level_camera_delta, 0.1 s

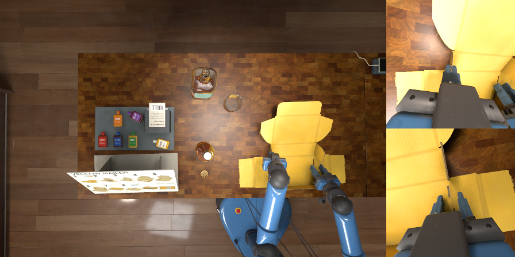R 630 1152 -179, -2 82 57, 100 0 4, 35. L 385 1101 -110, 20 93 31, 98 -19 -6, 2. Base. Camera 1175, 1 100 2, 100 -1 0

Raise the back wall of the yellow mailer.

R501503501501500500500 L497502487521505492501 B500500500
